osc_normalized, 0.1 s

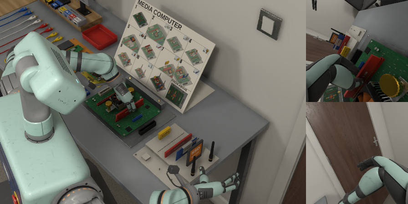R 440 -177 257, 72 60 -34, 67 -74 11, 81, tips 13 -10 103, 18 89 104, 3 90 105. L 413 345 46, 23 7 -97, -25 97 1, 4, tips 9 -34 104, 17 -49 107, 7 -50 105. Base. Camera -85 -733 1306, 34 61 -72, 88 -48 1

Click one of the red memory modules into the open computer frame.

[0.000, 0.000, 0.000, 0.000, 0.000, 0.000, -1.00, 0.000, 0.000, 0.000, 0.000, 0.000, 0.000, 0.000, 0.000, 0.000, 0.000, 0.000, 0.000, 0.000, 0.000, 0.000, 0.86, -0.003, 0.011, 0.002, 0.000, 0.000, 0.000, 0.002, -0.006, -0.001, 0.000, 0.000, 0.000]
